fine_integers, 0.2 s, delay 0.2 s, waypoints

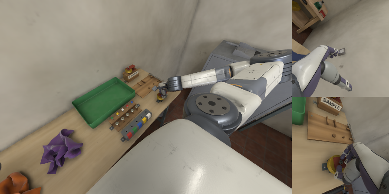R 332 -472 55, -1 0 -100, 83 -56 -1, 10, tips 17 29 106, 18 65 108, 6 43 74, -10 41 66, -21 40 59. L 468 480 592, 98 19 9, 16 -94 29, 96, tips 15 12 123, 21 -106 124, 4 -106 125, -13 -107 122, -28 -104 102. Base. Head -47 51. Camera 102 -56 592, 43 -47 -77, -73 -68 0
33231,-47185,5476,-27766,-14647,166,954,1707,2941,10635,1781,6474,10757,583,4316,7419,-1002,4072,6606,-2127,3966,5884,46757,48021,59212,20056,5018,22626,9600,1502,1204,12307,2111,-10572,12421,398,-10627,12528,-1253,-10687,12156,-2813,-10441,10219,0,0,0,-8243,8843

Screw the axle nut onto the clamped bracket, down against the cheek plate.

33378,-47326,5575,-22059,-22324,50,1052,1721,2879,10713,1705,6491,10841,671,4331,7363,-1007,4093,6609,-2137,3867,5967,46785,48026,59172,20057,5023,22627,9600,1502,1204,12307,2111,-10572,12421,398,-10627,12528,-1253,-10687,12156,-2813,-10441,10219,0,32,1,-8139,8842
